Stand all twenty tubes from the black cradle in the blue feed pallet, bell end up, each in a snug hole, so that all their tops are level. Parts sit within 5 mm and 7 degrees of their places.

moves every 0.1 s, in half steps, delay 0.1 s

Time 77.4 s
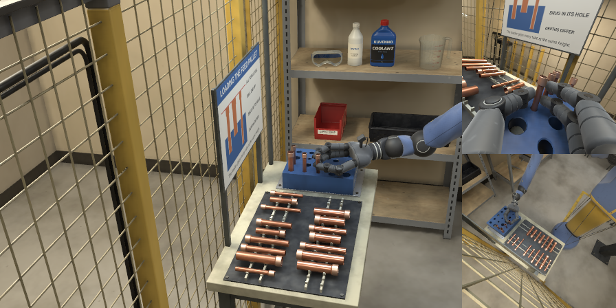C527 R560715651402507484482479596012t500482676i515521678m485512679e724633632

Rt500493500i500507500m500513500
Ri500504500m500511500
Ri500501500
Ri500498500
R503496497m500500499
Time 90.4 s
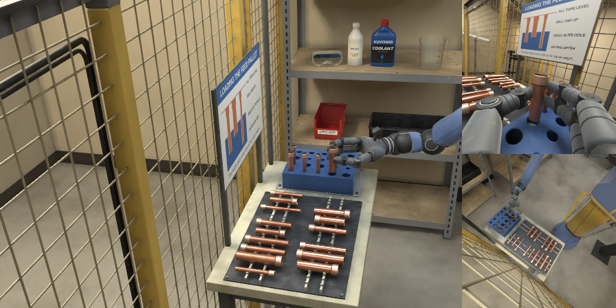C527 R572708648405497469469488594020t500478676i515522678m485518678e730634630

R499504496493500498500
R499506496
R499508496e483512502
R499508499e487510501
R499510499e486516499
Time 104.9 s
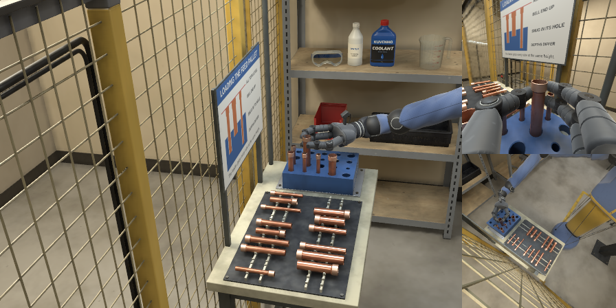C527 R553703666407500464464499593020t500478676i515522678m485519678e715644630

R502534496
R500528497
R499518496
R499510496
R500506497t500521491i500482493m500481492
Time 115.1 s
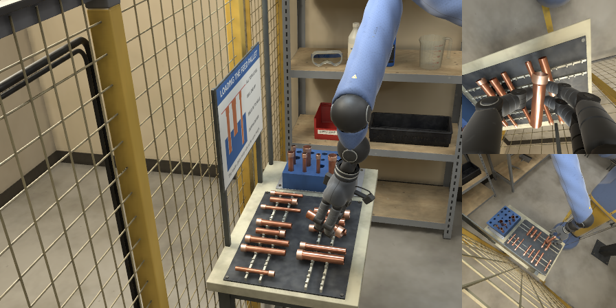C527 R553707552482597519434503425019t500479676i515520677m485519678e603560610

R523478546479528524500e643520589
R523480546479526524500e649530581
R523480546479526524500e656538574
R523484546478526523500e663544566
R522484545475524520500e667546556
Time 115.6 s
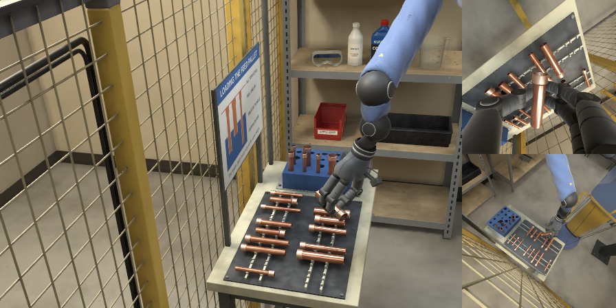C527 R558702565464593507420474446019t500479676i515520677m485519678e640565632

R519486545475524520500e665548545
R519484545475524520500
R521484543472524520500
R522484548469524520500
R523488552467524520500
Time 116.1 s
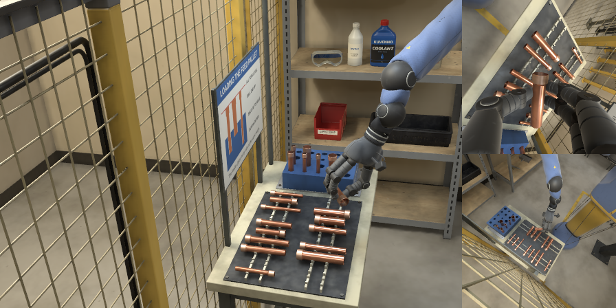C527 R563698577449586495418450474019t500479676i515520677m485519678e680576642

R523488552467522520500e650546493
R526486558462524521500
R528486566454528520500
R533488578447530522500
R534486591435530524500
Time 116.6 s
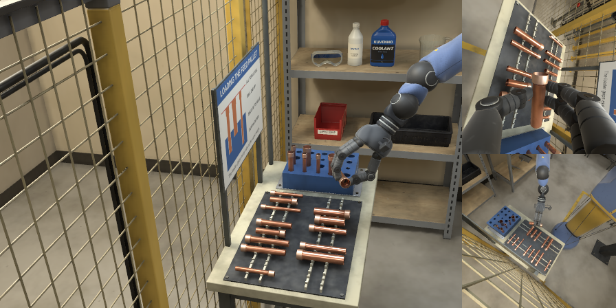C527 R569695593433572481426434515019t500479676i515520677m485519678e719588640

R539488605424530526500
R541490617417528524500
R541496619411522521500t500522491m500482493
R536502605420514516500e496524501
R527506586434506514500e465524512
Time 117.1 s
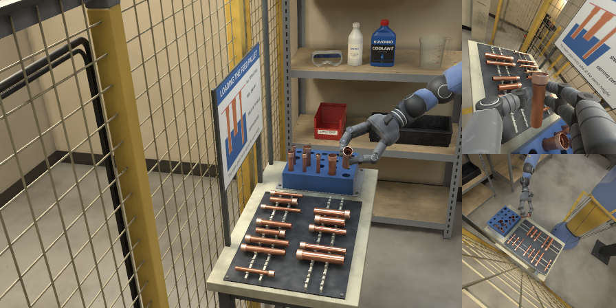C527 R579692622415536461447456573019t500479676i515520677m485519678e743597632

R519506572444504513500
R514512560453500510500
R510518553460498509500
R505522544466498507500e433562515
R503528530476498506500
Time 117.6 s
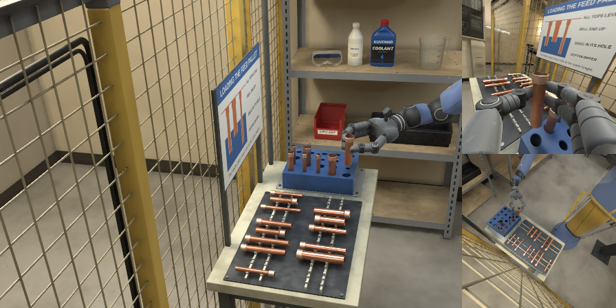C527 R583695641413509451451488586019t500479676i515520677m485519678e733605635

R496528517484498506500
R495530507e470566497
R497530500e478554496
R500522497499500501500e486538497
R499508496e486524499
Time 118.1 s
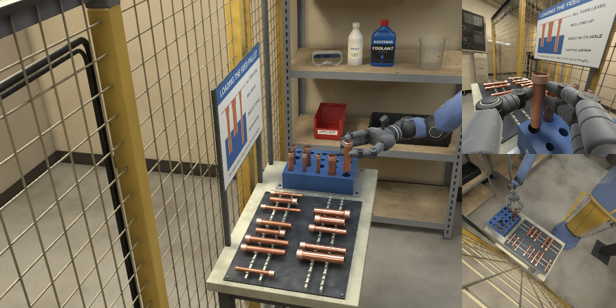C527 R583703645414502449449495586019t500479676i515520677m485519678e725617636

hold
R499496496
hold
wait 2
R499494496
hold
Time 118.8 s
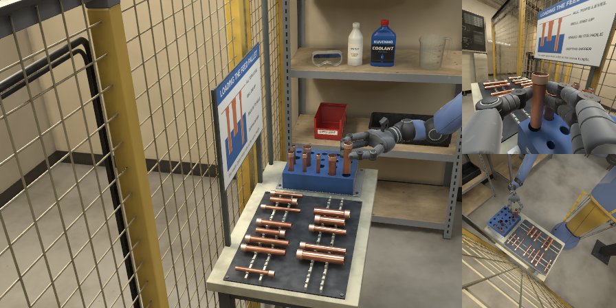C527 R583704645414501449449495586019t500479676i515520677m485519678e724619636

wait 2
R499498496499500499500
R497500494497500497500
R497502494497500497500
R499504496e497518497
R500506497
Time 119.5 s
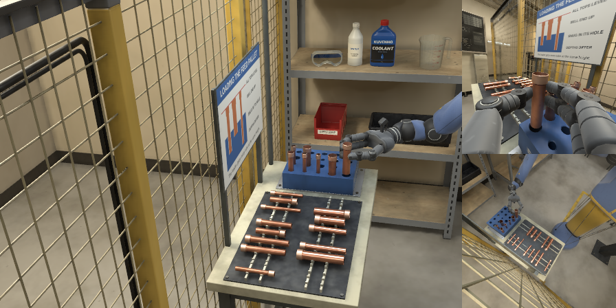C527 R583704645414502449449498586019t500479676i515520677m485519678e724619636

R502510496
R500514497
R500520497
R500524497
R500526497
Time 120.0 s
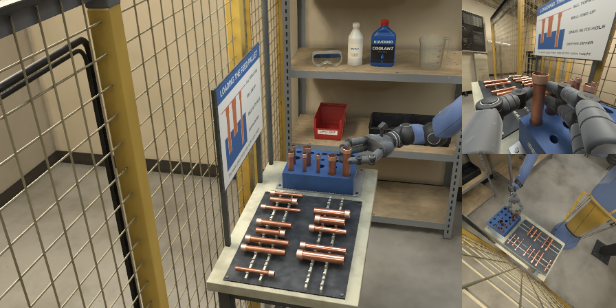C527 R583709645414502449449498586019t500479676i515520677m485519678e722622636

R500524497
R500520497e493532493
R502514496e500528492
R502508496i500485495m500481492e502522493
hold
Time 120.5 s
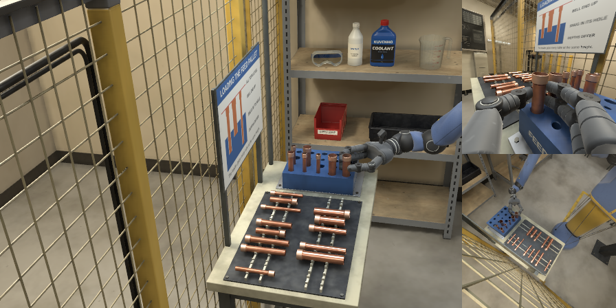C527 R583715645414502449449498586019t500479676i515520677m485519678e721628634

hold
hold
R500498497t500511496i500492498m500490497
Rt500501500i500499500m500500501
Rt500499500i500501500m500502500
Rt500498500i500503500m500503500
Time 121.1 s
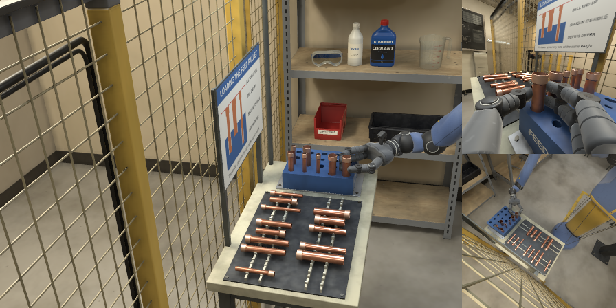C527 R583716645414502449449498586020t500478677i515521678m485520678e721629634

Rt500497499i500504499m500503499
Rt500497500m500503500
Rt500497500i500502500m500502500
Rm500503500
R506494500i500501501
R517492506e513512494
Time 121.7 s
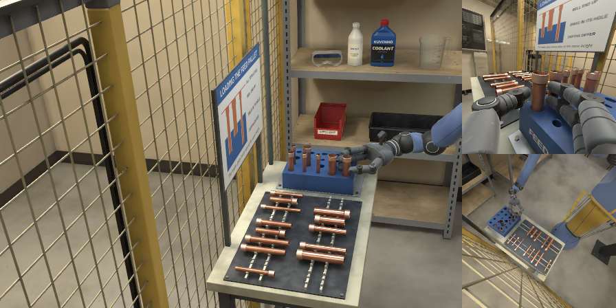C527 R583716645414502449449498586029t500473676i515525677m485524678e721629634

R529486514e527514489
R540478517503500500500e536504489
R543468518514500503500e541484492
R538458515532500509500e541458498
R528454504548500511500
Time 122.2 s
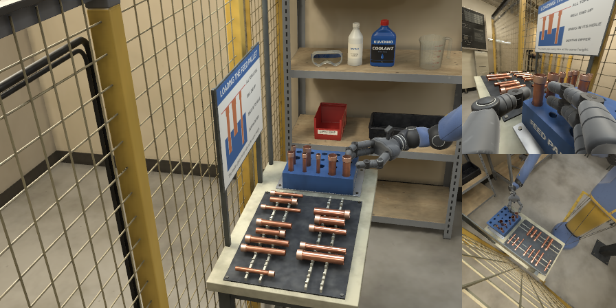C527 R590713649414503450450494586031t500473677i515526678m485526678e730627632

R517456495555498513500
R510464488557496513500
R506466483559494511500
R501468477563492510500
R497470470570488512500
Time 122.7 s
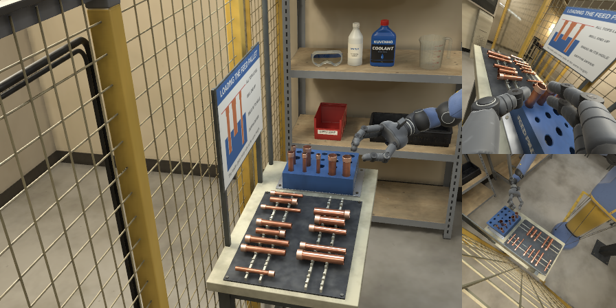C527 R595703648413516453452449572031t500473677i515526678m485526678e741610632

R493474466572486513500
R488476460573484512500
R482478454577480511500
R481478450582476510500
R476482444583470508500
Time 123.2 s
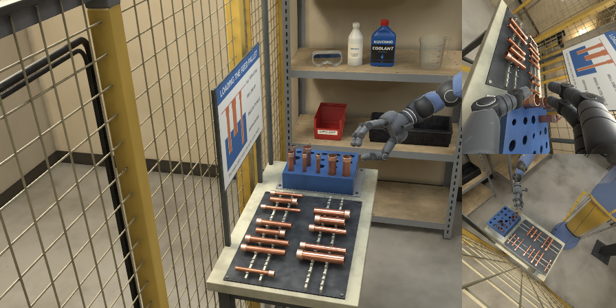C527 R592698639415535460455412518031t500473677i515526678m485526678e749601629

R472482439587464507500
R466484433592458506500
R462488426596452505500
R457490423596444502500e454492523
R454492420595438497500e435488529
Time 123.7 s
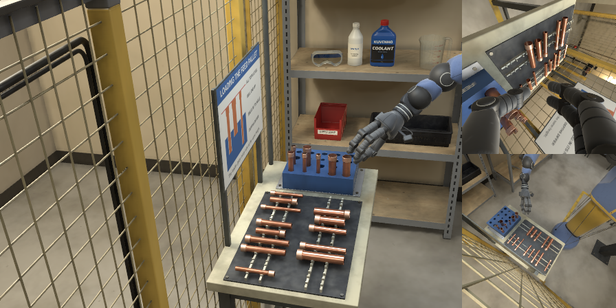C527 R584695623424557471471429435031t500473677i515526678m485526678e749599629

R450492416597430493500
R449496411594424490500
R450498415584424488500
R451500420574426487500
R453502424567428482500e343472532
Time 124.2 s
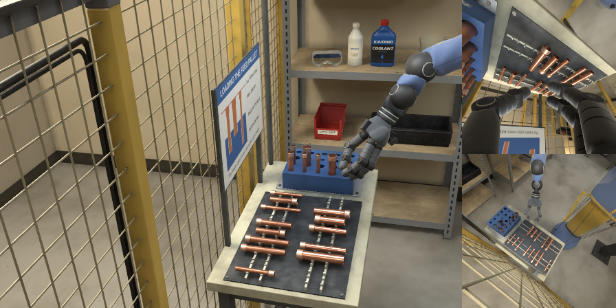C527 R572695603441579486527503404031t500473677i515526678m485526678e725596638

R455504430558432480500e336464525
R456504434552436480500e338466512
R461506436546436480500e340466502
R462508437542438478500
R462506440536440478500
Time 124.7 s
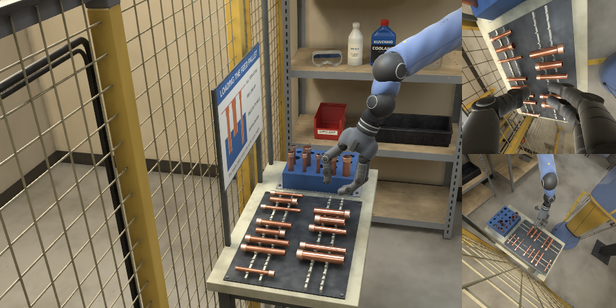C527 R561698586458591500579536450031t500473677i515526678m485526678e684588643

R462510440535442476500
R463510442534442475500
R462512443530440473500e346466453
R462512443528438472500
R463512442527436470500
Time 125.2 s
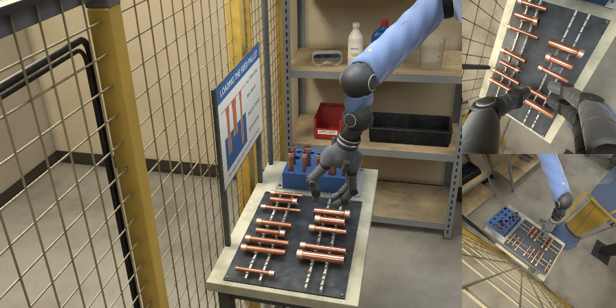C527 R552701572475596511596524511031t500473677i515526678m485526678e642579635

R460516439524434467500
R459516440523434466500
R459520440522434464500e364486407
R459526440517432463500e370492399
R459530443513434461500e383508401
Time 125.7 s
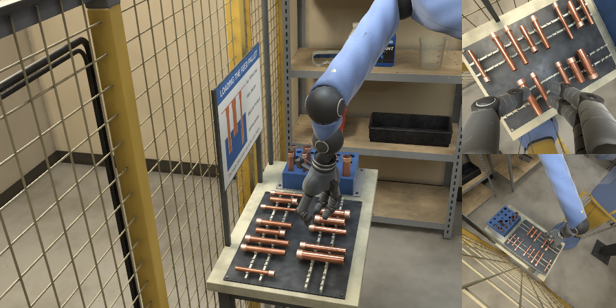C527 R542706557494597522573490567031t500473677i515526678m485526678e604574614

R463534450510440464500e400518407
R472540463507450469500e418514415
R485544481504468480500e444502435
R494538497502484490500e468500462
R503532506e487508485
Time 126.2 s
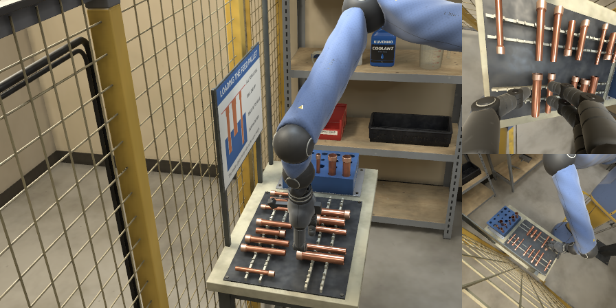C527 R534716547509595531527468591031t500472677i515526678m485526678e580575591

R503524506
R501512501
hold
hold
hold
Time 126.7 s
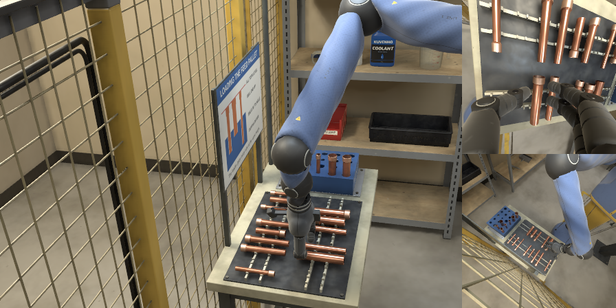C527 R534722548510595531525467591031t500473677i515526678m485526678e578576589

R503508500
R504520504501498501500
R505528506
R504528507
R504526507
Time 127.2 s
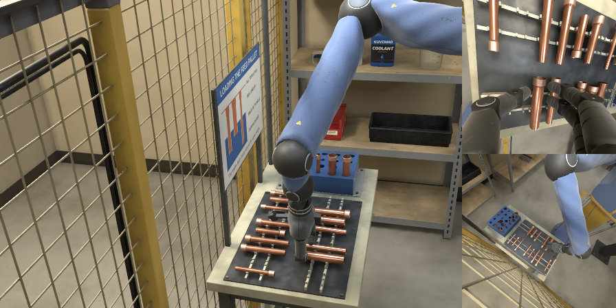C527 R534726549509594532524467591031t500472677i515526678m485526678e578579589

R504522504
R503516503
R501510501
hold
hold
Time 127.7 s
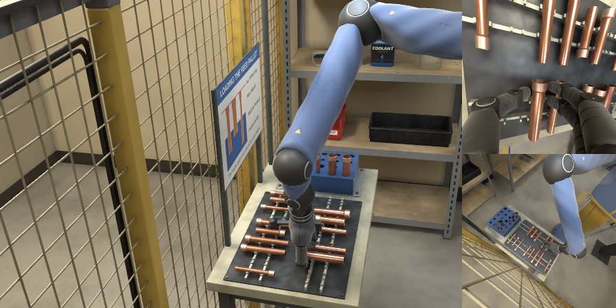C527 R535732551509594532524467591031t500473677i515526678m485526678e578583590

hold
R501498499t500505500i500495500m500495500
hold
Rt500505500i500495500m500495500
Rt500499500i500500499m500495500
Rt500499500m500495500
